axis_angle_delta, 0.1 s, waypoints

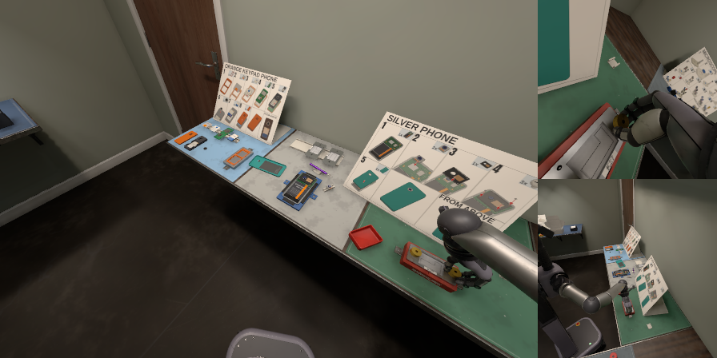R 369 -452 42, 0 0 -100, -41 -91 0, 16, tips 12 25 104, 17 56 105, 3 52 105, -11 49 102. Base. Camera 128 10 587, 67 11 -73, 15 -99 0

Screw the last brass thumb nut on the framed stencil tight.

position: 0.1 -0.1 0.0; rotation: -0.53 0.79 0.32 0.3; gripper: 1.8; thumb: 0.0 -0.2 0.0; index: 0.0 0.2 0.0; middle: 0.0 0.2 0.0; ring: 0.0 0.2 0.0
base: 0.0 0.0 0.0
